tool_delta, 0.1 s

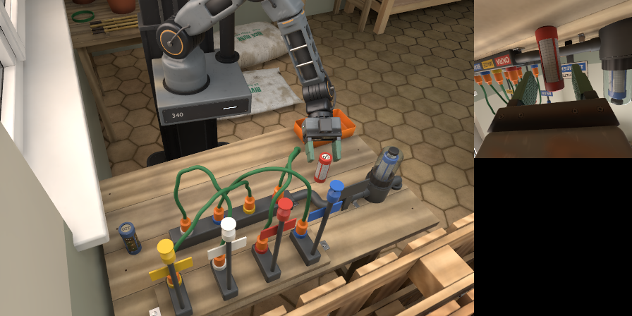R 242 674 639, 4 50 -86, 100 0 4, 60. Base. Camera 752, 1 73 68, 100 -1 0

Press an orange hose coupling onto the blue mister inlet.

R496500475500500500500
